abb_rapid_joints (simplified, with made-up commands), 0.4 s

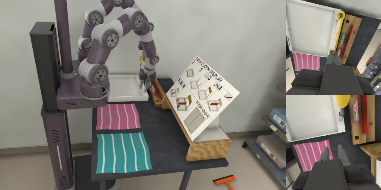R joints -27 23 31 95 27 31 -81, 384 31 143, -7 23 -97, 99 -9 -9, 30. L joints 8 15 21 97 0 46 77, 443 241 244, 1 0 -100, 100 -9 1, 3. Torso joints 743. Base. Camera 3 -1037 767, 29 81 -52, 96 -28 9
T_ROB_R: MoveAbsJ [-26.5,23.0,31.2,95.5,27.3,30.9,-81.1], v10, fine, tool0;
T_ROB_R: g_MoveTo 29.8;
T_ROB_L: MoveAbsJ [7.6,14.6,21.2,97.3,-0.2,46.3,77.5], v10, fine, tool0;
T_ROB_L: g_MoveTo 3.0;
Set_torso [742.6];
Set_base [0.0,0.0,0.0];

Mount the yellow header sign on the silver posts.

T_ROB_L: MoveAbsJ [7.7,15.0,21.6,97.3,0.4,45.2,76.9], v20, fine, tool0;
T_ROB_L: g_MoveTo 0.0;
Set_base [0.1,0.0,0.0];
